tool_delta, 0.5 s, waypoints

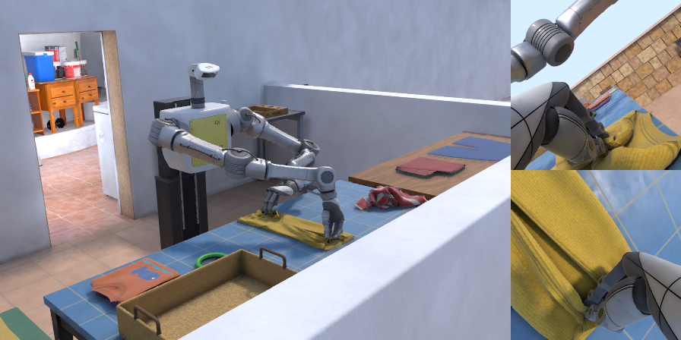R 257 786 1755, -19 72 -67, 54 65 54, 0, tips 18 45 134, 25 56 136, 6 51 135, -11 51 131. L 24 771 2016, -45 77 -46, 54 64 54, 0, tips 17 -40 135, 25 -52 135, 6 -53 137, -11 -52 132. Base. Camera 810, -1 28 96, 100 3 0

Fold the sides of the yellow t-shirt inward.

R502499500t505537480i494477488m499489494r500501500 L501499501t505460480i493521489m498514492r500500500 B500500500
